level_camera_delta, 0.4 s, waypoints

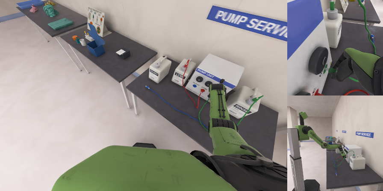R 553 683 407, 6 83 56, 69 37 -62, 6, tips 17 31 125, 16 60 126, 7 45 63, -10 43 56. Base. Head 4 58. Camera 777, 0 85 53, 100 0 0

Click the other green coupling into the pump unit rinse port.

R503501503500500500494t501506498i501494498m499499502r500500502 B500500500
